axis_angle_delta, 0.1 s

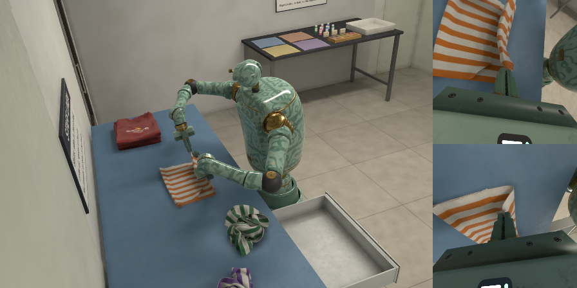R 455 -136 900, -13 34 -93, -99 0 13, 3. L 443 168 923, -15 -64 -75, -98 1 19, 2. Base. Camera 782 1626 1986, -23 -83 -51, -94 32 -9

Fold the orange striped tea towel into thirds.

right position: 0.0 0.0 0.0; gripper: 0.6
left position: 0.0 0.0 0.0; rotation: 0.32 -0.95 -0.03 0.1; gripper: 0.0
base: 0.0 0.0 0.0
